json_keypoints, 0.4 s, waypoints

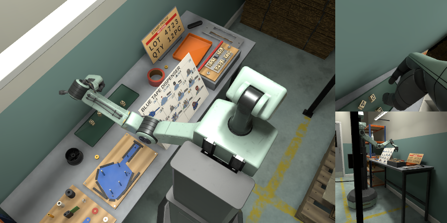R 67 727 1047, 3 1 -100, 89 45 3, 14, tips 19 33 149, 20 80 150, 8 53 90, -14 48 80. Base. Camera -392 -63 2296, 40 30 -87, 57 -82 -2
{"arm": {"points": [63.5, 725.8, 1166.5, 51.3, 719.0, 1046.1, 81.8, 734.3, 1047.0], "thumb": [19.4, 33.1, 148.6], "index": [20.5, 80.3, 150.3], "middle": [8.0, 52.5, 89.7], "ring": [-13.6, 48.4, 79.6]}, "base": [0.0, 0.0, 0.000]}

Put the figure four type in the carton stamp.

{"arm": {"points": [46.4, 724.4, 1032.9, 33.4, 718.2, 912.5, 64.3, 733.1, 913.3], "thumb": [19.3, 33.2, 148.5], "index": [19.8, 79.7, 150.5], "middle": [8.0, 52.6, 89.9], "ring": [-13.6, 48.4, 79.8]}}
